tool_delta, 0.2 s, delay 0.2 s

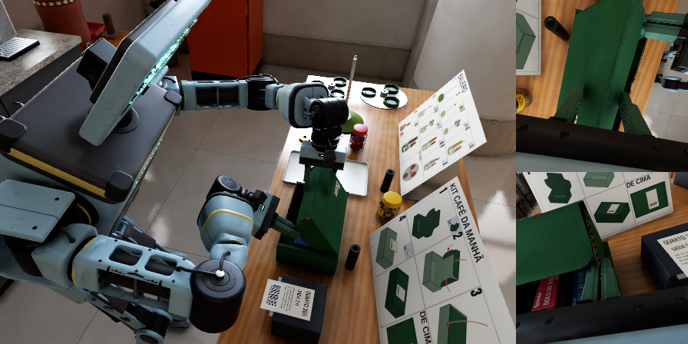R 100 732 555, 88 39 -29, -32 3 -95, 2. L 164 679 663, -4 97 -26, -97 3 25, 51. Base. Camera 856, 0 68 73, 100 -1 0

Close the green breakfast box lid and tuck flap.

R500500499501499500515 L499499502501500500499 B500500500
